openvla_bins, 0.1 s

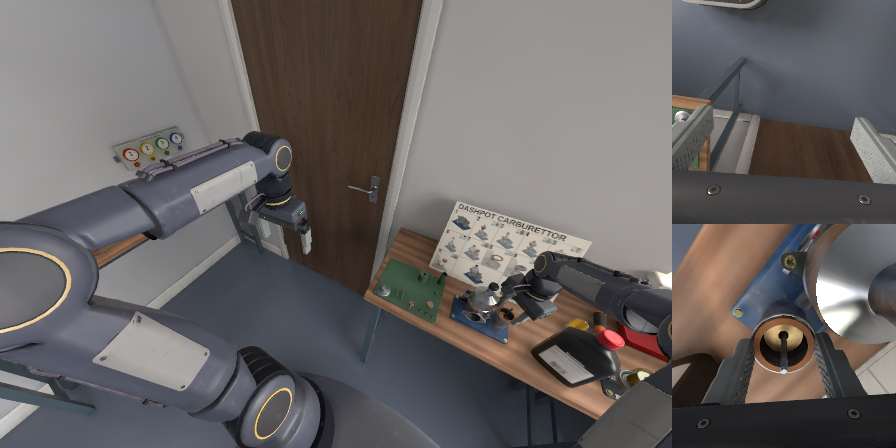R 521 266 676, 0 73 68, -25 -66 71, 48. L -123 39 551, 0 73 68, -90 -30 32, 110. Base. Camera 742, 0 -73 -68

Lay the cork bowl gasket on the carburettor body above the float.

128 128 128 128 128 128 128 128 128 128 128 128 128 255 128 128 128
